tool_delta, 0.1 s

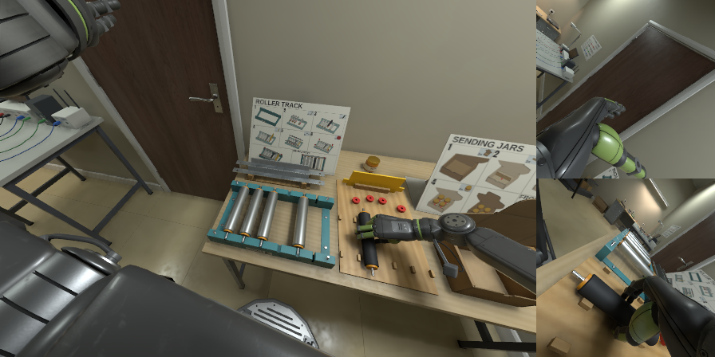R 342 594 251, -18 96 20, -95 -22 21, 47, tips 15 16 125, 24 78 125, 6 78 126, -10 40 66, -21 39 60. L -198 4 376, 47 -3 88, 88 2 -47, 96, tips 15 12 123, 21 -106 124, 4 -106 125, -13 -107 122, -28 -104 102. Base. Head 20 48. Camera 625, 0 75 66, 100 0 0

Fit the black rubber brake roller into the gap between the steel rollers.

R500500500500500500494t500505500i500495500m500494500l500500500 L500500500500500500500t500500500i500500500m500500500r500500500l500500500 B500500500
